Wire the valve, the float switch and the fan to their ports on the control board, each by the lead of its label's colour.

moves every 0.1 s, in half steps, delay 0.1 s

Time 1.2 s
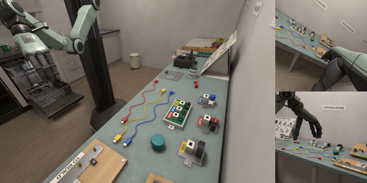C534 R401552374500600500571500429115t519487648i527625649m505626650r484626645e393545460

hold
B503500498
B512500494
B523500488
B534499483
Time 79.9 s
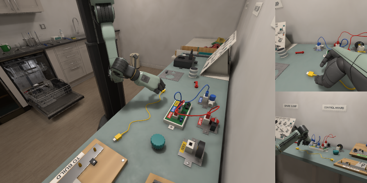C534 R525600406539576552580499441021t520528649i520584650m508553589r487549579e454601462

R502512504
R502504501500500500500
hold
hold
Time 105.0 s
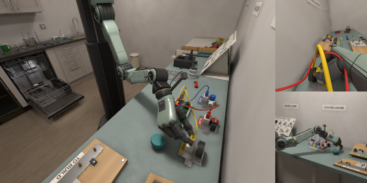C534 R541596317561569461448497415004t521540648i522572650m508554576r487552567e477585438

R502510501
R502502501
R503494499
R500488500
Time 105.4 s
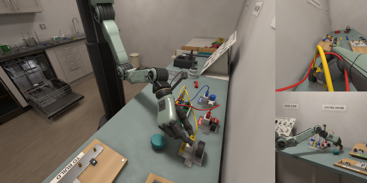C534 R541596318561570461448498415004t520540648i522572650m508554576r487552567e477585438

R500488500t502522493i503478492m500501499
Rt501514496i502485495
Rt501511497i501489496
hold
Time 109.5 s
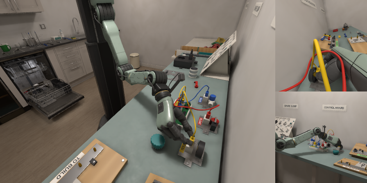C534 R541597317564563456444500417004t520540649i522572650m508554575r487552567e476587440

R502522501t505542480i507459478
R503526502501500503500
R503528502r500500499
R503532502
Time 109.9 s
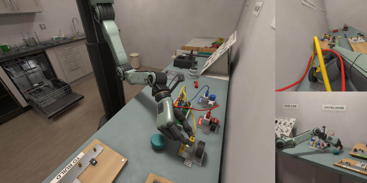C534 R541599318564563455444499417003t521541648i522572650m508554576r487552568e476587441

R503528499
R503532499
hold
R504532500
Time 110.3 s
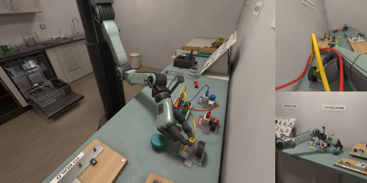C534 R541599318564562455444498417003t522541648i522572650m508554576r487552567e475587441

hold
hold
R503520499t503535484i506464482m500501499
R503510499t501529489i504470487
R504502498t500522492i503477491m500501498r500500499
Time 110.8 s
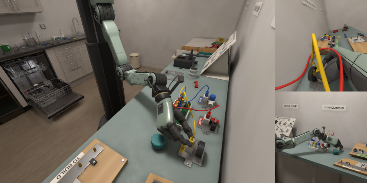C534 R541599318564563456444499417004t521540648i522572650m508554575r487552567e476587441

R503496499t500515495i501483494m500500499
R504494498t500513496i500486495
Rt501509498i501490497m500500501
Rt501507498i501492498r500500501
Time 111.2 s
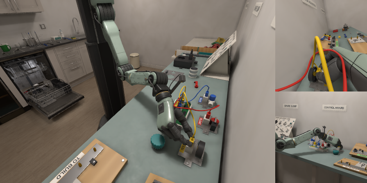C534 R541598317563564456444499417006t519539649i521573650m508554575r487552567e476587440

Rt502508498m500500502
Rt502506499i501494499m500500501
R500500500t500502500i500498500m500500499
R500502500t500499500i500500499m500500499r500500499
hold
Rt500499500i500501500
Rt500499500i500501500
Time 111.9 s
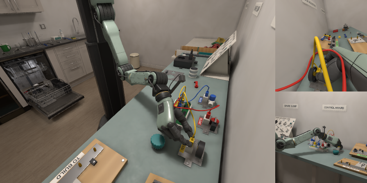C534 R541598317563564456444499417008t519538649i521575650m508554575r487552566e476587440

Rt500497500i499503500
Rt500494500i499506500m500498503r500498504
Rt500491500i499508500m500500505r500498506
Rm500499510r500498506
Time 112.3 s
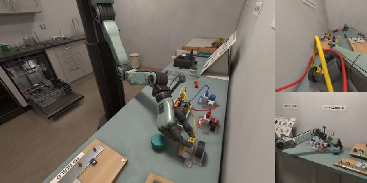C534 R541599317563564456444499417019t519530649i520582650m508554579r487550571e476587440

Rm500499508r500499507
Rt501499500m500500503r500499507
Rt501502500i500499500m499500503r500499506
R496498502t501498500i500502500
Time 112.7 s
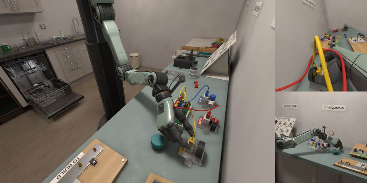C534 R541599317563564456444499417021t519528649i520584650m508553585r487549578e476587440

R490494506t500494500i500505500
R479488509t500491500i500509500m500500503
R467484513t500489500i500510500
R456476521t500489500i500511500m500500502
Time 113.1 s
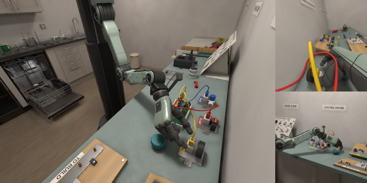C534 R536596319563564456444499417033t520520649i520593650m508552589r487548579e473589442

R445470523t500491500
R436464527
R428458532
R420452534
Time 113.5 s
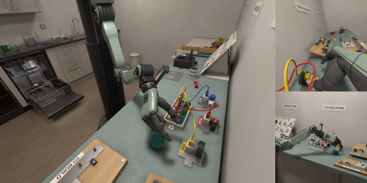C534 R520587326563564456444499417046t519512649i520600650m508552589r487548579e467593447

R414446536
R417448535
R426454531
R441464526
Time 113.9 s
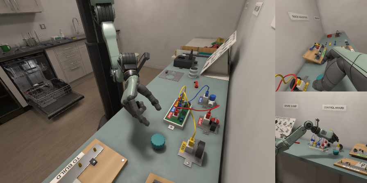C534 R505577333564563456444499417046t519511649i520600650m508552589r487548579e460596450

R459474518
R477486508
R492494502
hold
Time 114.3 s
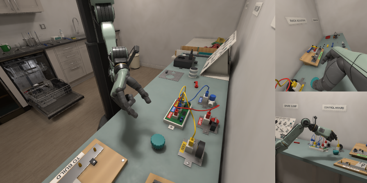C534 R499574336564564456444499417046t519511649i520600650m508552589r487548579e458596450

hold
hold
hold
hold
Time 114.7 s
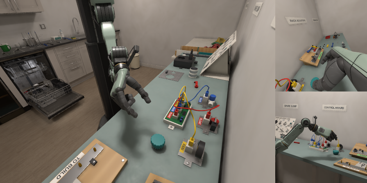C534 R499574336563564456444499417046t519511649i520600650m508552589r487548579e458596450

hold
hold
hold
hold
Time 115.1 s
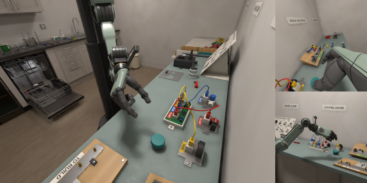C534 R499574336563564456444499417046t519511649i520600650m508552589r487548579e458596450

done
